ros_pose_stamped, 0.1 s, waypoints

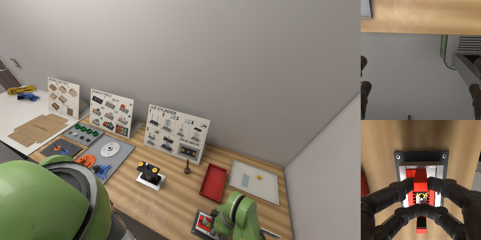R 293 -51 91, 1 10 -99, -100 0 -1, 10, tips 18 -12 146, 18 13 146, -18 5 143, -18 -5 143. L 152 445 169, 0 0 -100, 0 -100 0, 126, tips 18 74 147, 18 -74 147, -18 -74 147, -18 74 147. Base. Camera 108 34 789, 69 30 -66, 40 -92 0
right_pose: {position: {x: 0.2926, y: -0.0507, z: 0.0908}, orientation: {x: -0.707, y: 0.706, z: 0.031, w: 0.040}}
right_gripper: {position: 0.0096}
right_thumb: {thumb_x: 0.0182, thumb_y: -0.0125, thumb_z: 0.1456}
right_index: {index_x: 0.0184, index_y: 0.0131, index_z: 0.1456}
right_middle: {middle_x: -0.0184, middle_y: 0.0052, middle_z: 0.1426}
right_ring: {ring_x: -0.0184, ring_y: -0.0049, ring_z: 0.1426}
left_pose: {position: {x: 0.1525, y: 0.4447, z: 0.1695}, orientation: {x: -1.000, y: 0.000, z: 0.000, w: 0.000}}
left_gripper: {position: 0.1261}
left_thumb: {thumb_x: 0.0184, thumb_y: 0.0740, thumb_z: 0.1466}
left_index: {index_x: 0.0184, index_y: -0.0741, index_z: 0.1465}
left_middle: {middle_x: -0.0184, middle_y: -0.0741, middle_z: 0.1465}
left_ring: {ring_x: -0.0184, ring_y: 0.0741, ring_z: 0.1465}
base: {forward: 0.0000, left: 0.0000, turn_left: 0.000}

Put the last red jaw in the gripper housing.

right_pose: {position: {x: 0.2928, y: -0.0465, z: 0.0854}, orientation: {x: -0.708, y: 0.706, z: 0.001, w: 0.013}}
right_gripper: {position: 0.0000}
right_thumb: {thumb_x: 0.0182, thumb_y: 0.0091, thumb_z: 0.1346}
right_index: {index_x: 0.0184, index_y: -0.0174, index_z: 0.1290}
right_middle: {middle_x: -0.0184, middle_y: -0.0149, middle_z: 0.1305}
right_ring: {ring_x: -0.0184, ring_y: 0.0156, ring_z: 0.1301}
left_pose: {position: {x: 0.1529, y: 0.4446, z: 0.1698}, orientation: {x: -1.000, y: 0.000, z: 0.000, w: 0.001}}
base: {forward: 0.0003, left: -0.0006, turn_left: 0.000}
